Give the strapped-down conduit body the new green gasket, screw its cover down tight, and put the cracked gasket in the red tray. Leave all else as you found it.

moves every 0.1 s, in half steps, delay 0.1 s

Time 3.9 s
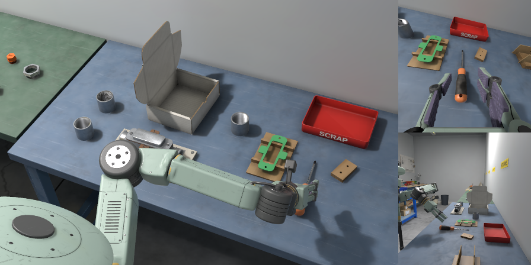C547 R554789471539563567592483464056e445749460

R506538511
R507550512
R507550510
R505540506
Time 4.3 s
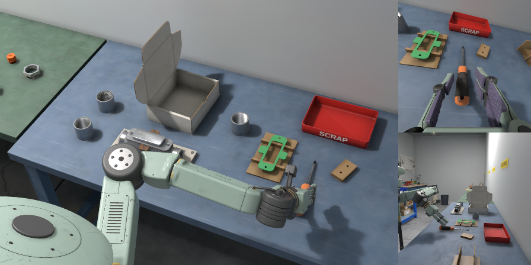C547 R556797473539563567591483463046e446753461

R501528504
R498522501
R499520498
R500512500
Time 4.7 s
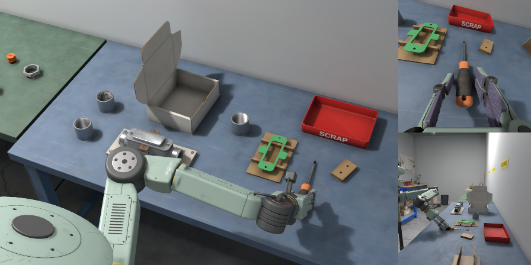C547 R556804474539563567591483463046e447757462

hold
R500500500
R500500500500500500460
R500500500500500500460
R500500500500500500460
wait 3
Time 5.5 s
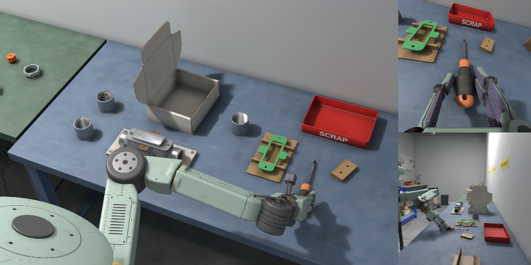C547 R556805474539563567591483463046e447758462

R500500500500500500460
R500500500500500500464
hold
hold
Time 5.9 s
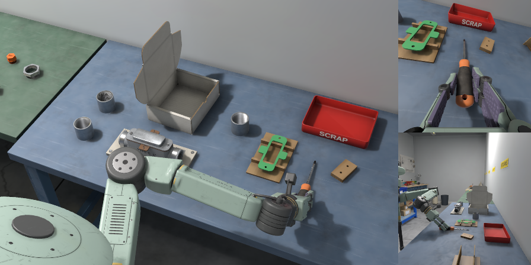C547 R556805474539563567591483463032e447758462

hold
hold
hold
hold
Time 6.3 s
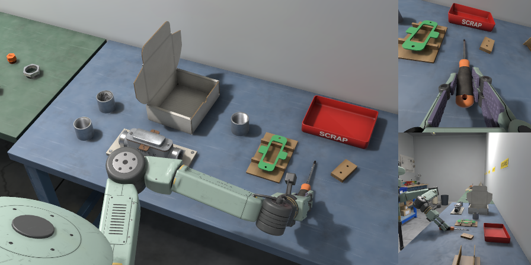C547 R556805474539563567591483463031e447758462

R500478500
R499454498e496472495
R494442495e492464493
R483438488500500500500e484464492
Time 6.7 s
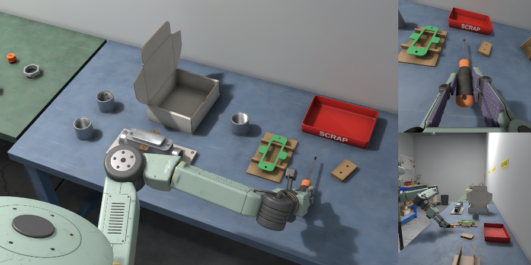C547 R556798473539563567591483463031e446755462

R463446470498502501500
R444450452498504504500
R434456442496504505500
R430458440496504505500
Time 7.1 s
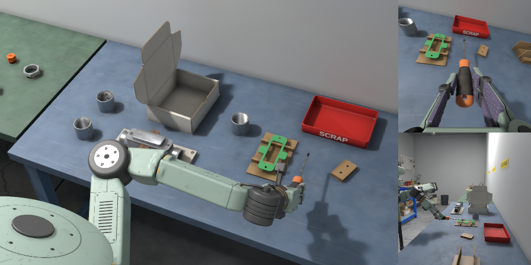C547 R546787465539565565591484461031e439748460

R427460440496504505500
R430460440496504505500
R432462443496504505500
R439466448
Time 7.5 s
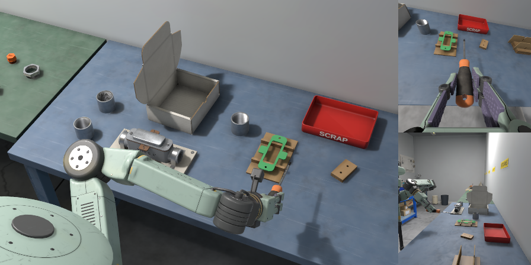C547 R530777452540568562590486458031e428743457

R453474460498502504500
R468482471
R482492486
hold
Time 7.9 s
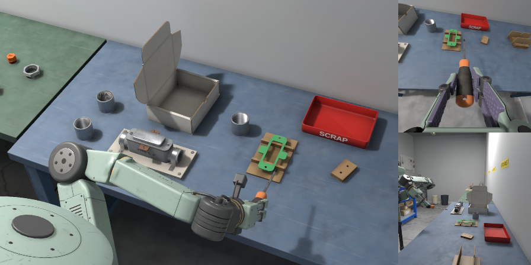C547 R521772444539569560589487457031e421740454

hold
hold
hold
B503504502
B509510506
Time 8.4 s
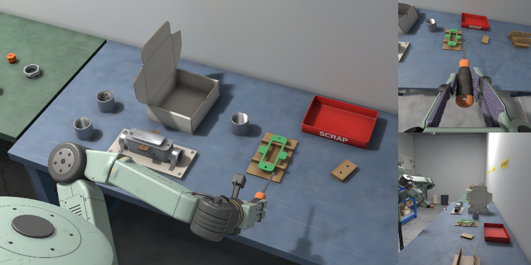C547 R521772444539570560590487457031e420740454

B516517511
B522523515
B528529518
B532535521
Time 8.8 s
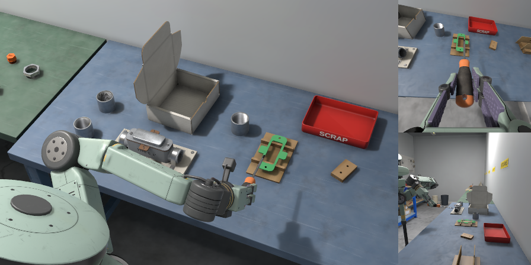C547 R514772459536569562591487461031e415740463

B534537522
B536540524
B536540525
R500500500 B536539524
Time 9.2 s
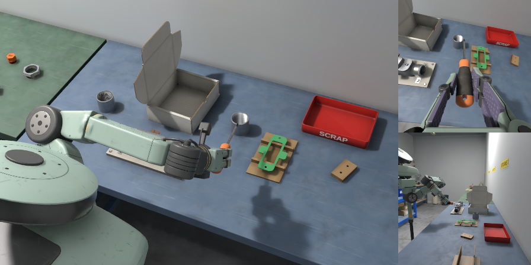C547 R500772489532570564594487467031e401740485

B535538523
B532535521
B528531519
B524526516
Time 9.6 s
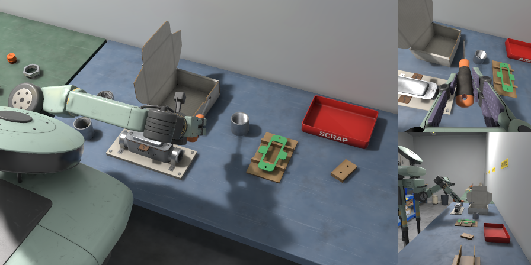C547 R484772516528570566596487474031e385740506

B517519512
B511512508
B505505504
hold
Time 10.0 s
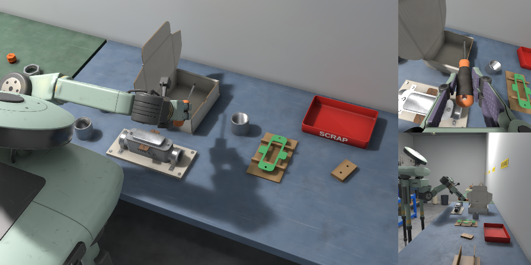C547 R476772528526570567596487477031e376740517

hold
hold
hold
R489492485499502503500
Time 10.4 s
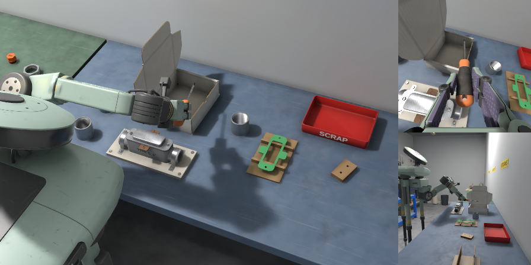C547 R476772528525570567596487477031e376740517

R475482470495506504500
R461474454493508508500
R452466443490510511500
R448464436490510511500
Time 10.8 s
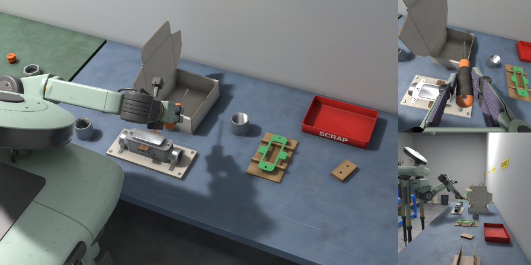C547 R470768520525573563596490473031e372740515

R444462431488512512500e463486468
R442460432488512512500e458476456
R445460433488510512500e465478461
R447464437488510512500e464476455
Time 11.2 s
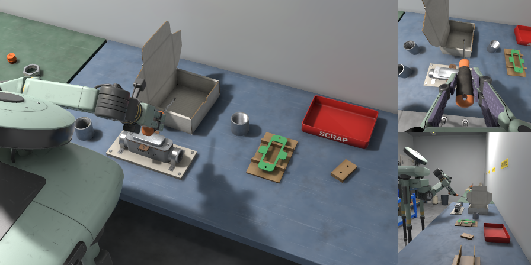C547 R458759506524580555594496465031e364737508

R454468442490510511500e467478456
R463474453491508509500e479486468
R476484471494506505500e484490474
R489492485e489490481
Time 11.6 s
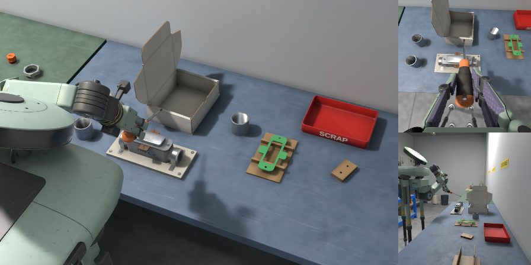C547 R448753494522585547591499459031e356733498

R496498495499500503500
hold
R500500500500500500500
hold
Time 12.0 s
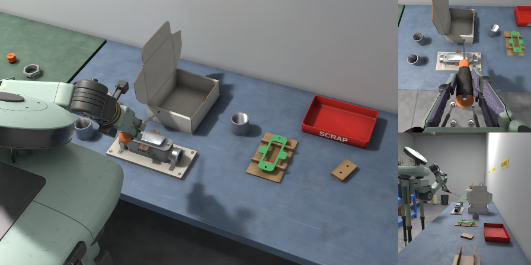C547 R447753493521586547591500458031e356732497

hold
hold
R501502497489500505500
R502506495478500510500
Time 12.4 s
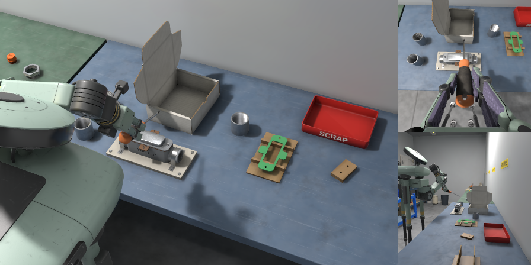C547 R447753493520588544591500458031e357732497

R503510492467502515500
R501514488460502518500
R501516488456500520500
R502516490458500519500
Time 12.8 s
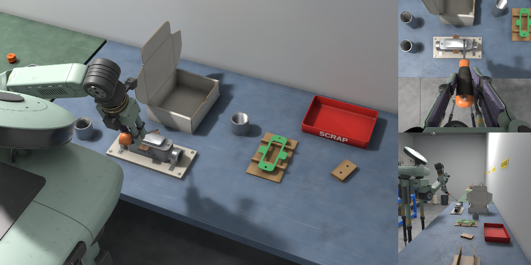C547 R448755491510597521591500458031e360730500

R502526495469502514500
R503538503482502508500
R508544512
R512540521
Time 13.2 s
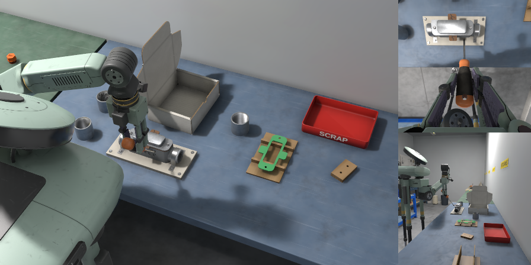C547 R449764491500600500590500457031e364732505

R515516533
R519492542e519504518
R523480551
R523480551
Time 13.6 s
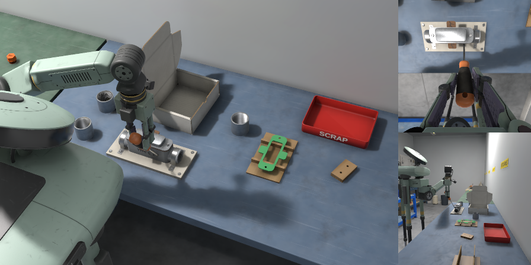C547 R453764500500600499590500457032e368733509

R523482549
R523484549
R522490543
R516494535
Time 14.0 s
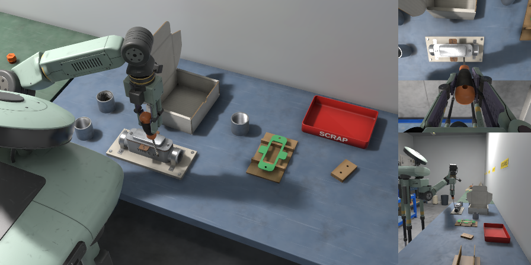C547 R458761510499600499590500457031e373732511

R509498520
hold
hold
hold
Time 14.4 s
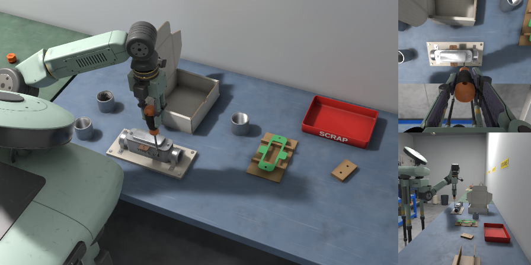C547 R459761513500600500590500457031e374731512

R507484497
R514466491
R519456489
R522454490
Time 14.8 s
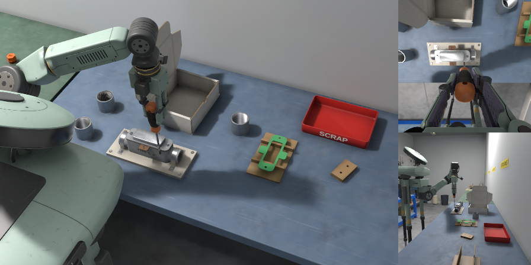C547 R461754511500600501590500457031e377728511

R520468506
R517488523
R515500528
R511502524
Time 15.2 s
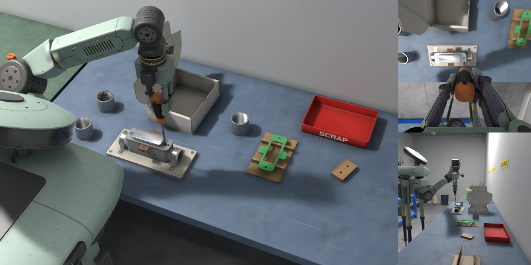C547 R465750514500600500590500457031e381725512

R504502514
hold
hold
hold
hold
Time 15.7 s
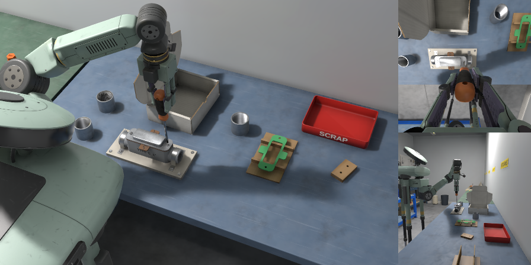C547 R466751516500600501590500457031e383725512

R500500500498500501500
hold
hold
R500502500
R499504498
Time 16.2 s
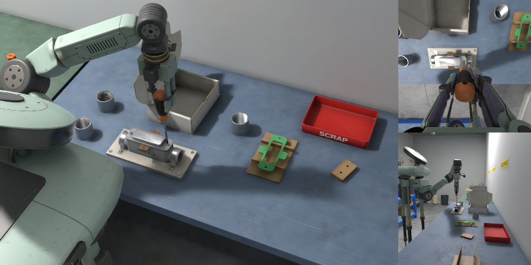C547 R466751516500600500590500457031e383725513

R499510498
R500514500500492500500
R498510501500458500500
R497508499498420501500e491486484
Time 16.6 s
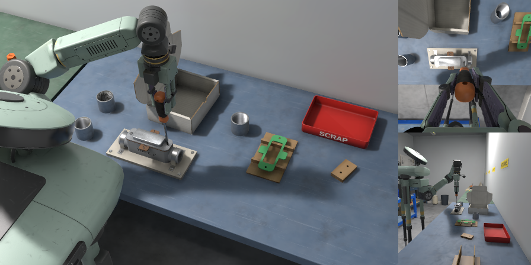C547 R466752516500600500591500459031e382725512

R499508498498402501500e498500496
R500508500499400503500e501498497
R500508500499398503500e498494496
R497508499498398501500e500500500
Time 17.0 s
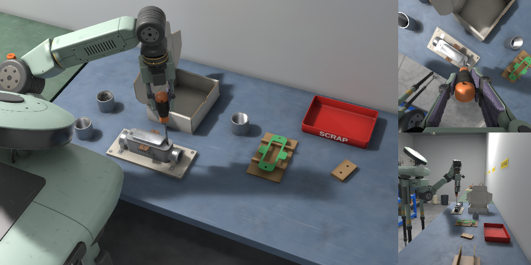C547 R466752516501600501597499524031e381723510

R497508499496398502500e500502500
R500508500496406502500e500494496
R499508498497440503500e501490493
R499508498
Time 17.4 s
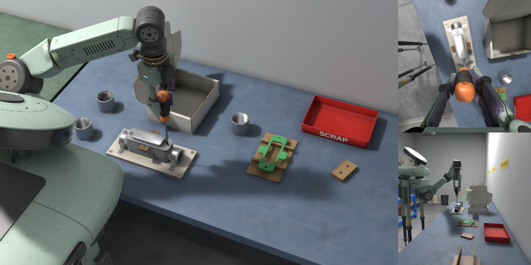C547 R466752516501600501555498583031e380722509

R499508498496496502500
hold
R499506498
R499502498
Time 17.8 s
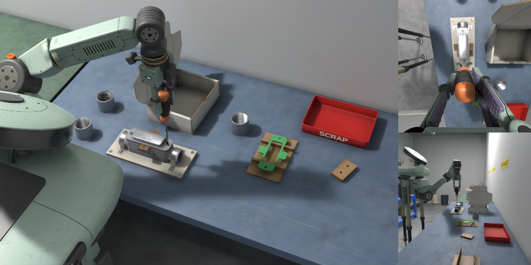C547 R466752516501600502547498588031e380721508

R499496498496508502500
R499494498497548503500
R499496498497590503500
R500500500498610501500e527562554
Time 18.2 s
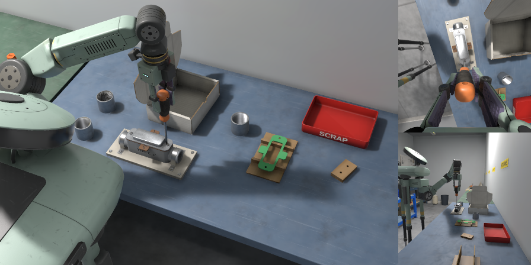C547 R466751516500600500568500574031e381723510

R500500500500612500500e519544535
R500502500500614500500e508514512
R502500499499612498500e498502501
R500500500499612498500e497500499
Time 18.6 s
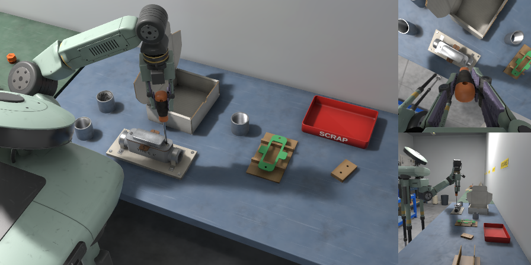C547 R466751516500600500599500486031e385732517

R500500500502612499500e500502500
R500500500502614499500e501502502
R500500500500614500500e501502502
R500500500500612500500e498496496
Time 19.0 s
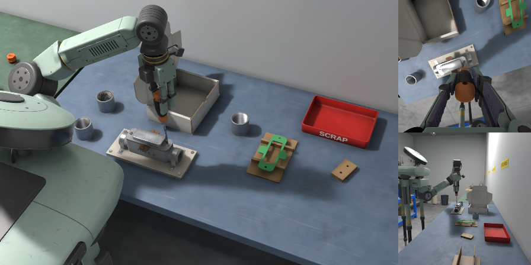C547 R466752516500600500563500422031e385732518

R500500500500614500500e497494495
R500498500500614500500e497494497
R500500500500614500500e497498499
R500500500500612500500e499498498
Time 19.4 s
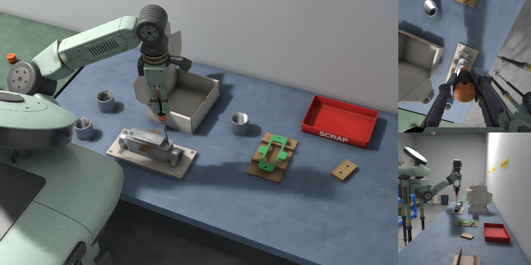C547 R466751516500600500481500402031e385731517

R500500500500614500500e499498498
R500500500499614498500e500500500
R500500500500614500500e501502502
R500500500498616501500e503504503
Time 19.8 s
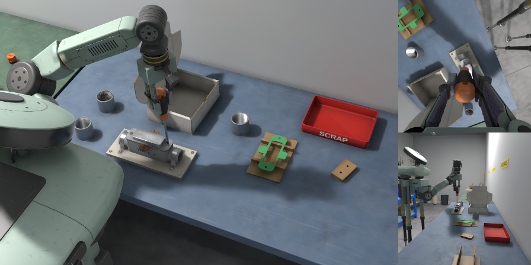C547 R466752516500600501408500460031e385731517

R500500500498614501500e504506505
R499500498498614501500e508516512
R499502498498608501500e508514512
R500506500500566500500
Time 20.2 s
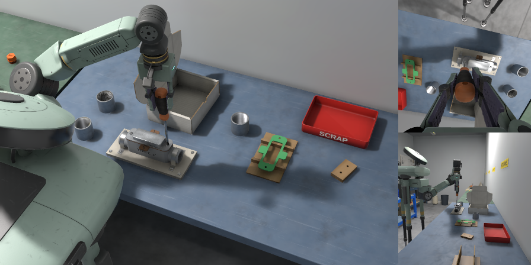C547 R466751516500600500406500534031e386733518

R500510500500514500500e495502498
R500512500498454501500e484476479
R501512502498408501500e473454462
R501512502498388501500e474444453
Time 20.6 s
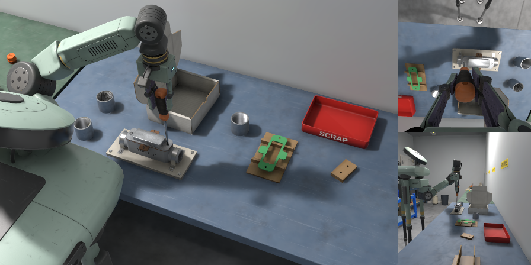C547 R466751516500600500404500528031e385731517

R501510502499386503500e486464469
R501510502501384502500e494488487
R501510502500382500500e497498497
R501510502500382500500e495500498
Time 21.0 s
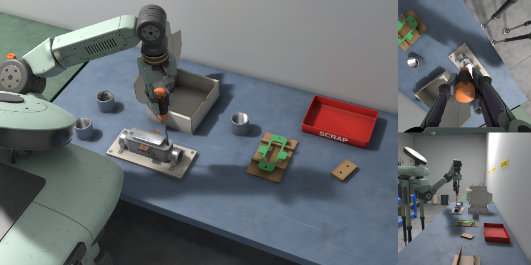C547 R466752516500600500422500438031e381723510

R501510502500382500500e500506504
R501510502501384502500e498508505
R501510502501384502500e496502500
R499510503500382500500e494500496
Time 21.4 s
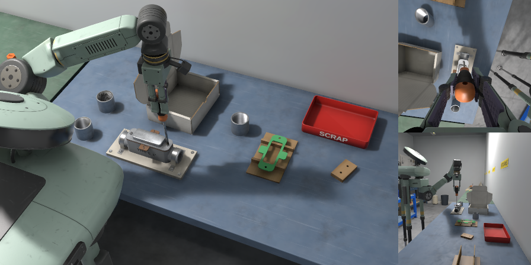C547 R466752516500600500486500401031e382723511

R499510503501382502500e494500496
R499510503501384502500e497500499
R499510503501386502500e498502501
R499510503501382502500e498502501
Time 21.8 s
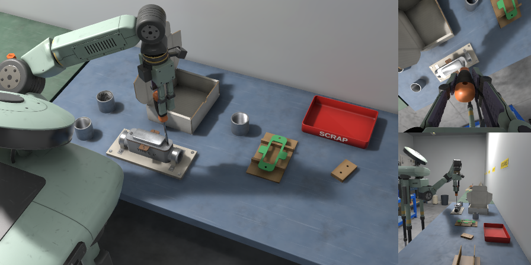C547 R466752516501600499574499433031e381723510

R499510503501384502500e500506504
R500510500501386502500e500506504
R500510500499386503500e501502502
R499510503499384503500e497496495
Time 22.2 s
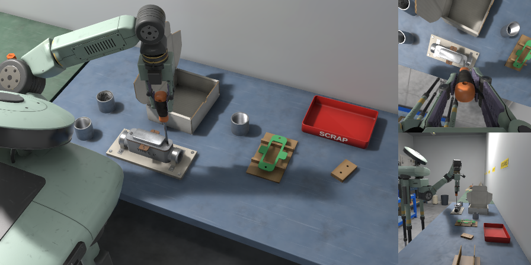C547 R466752516501600500600499503031e381723510

R499510503499384503500e498498496
R498510501499384503500e501502502
R500510500499390503500e498488490
R500510500499430503500e496484486
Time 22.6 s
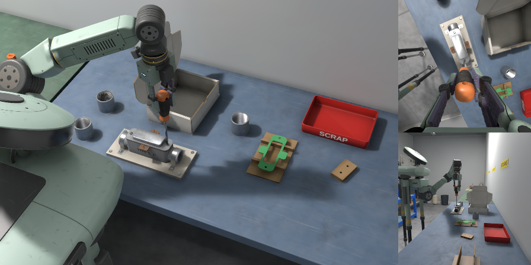C547 R466752516501600500564499577031e381723510

hold
hold
hold
R498498501
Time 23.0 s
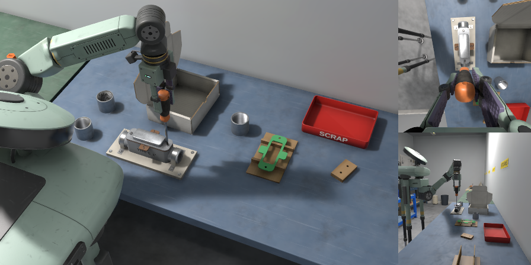C547 R466752516501600500547499588031e380721508

R498488501499506503500
R500488500500548500500
R502494499500592500500
R501500502500610500500e527562554
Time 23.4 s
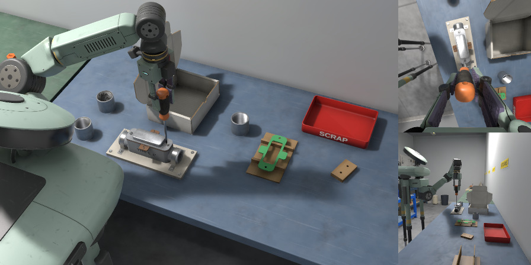C547 R466750516500600500568500574031e382722510

R500500500500616500500e525554544
R500502500500616500500e513524518
R500500500500616500500e503504503
R500500500500614500500e500498500
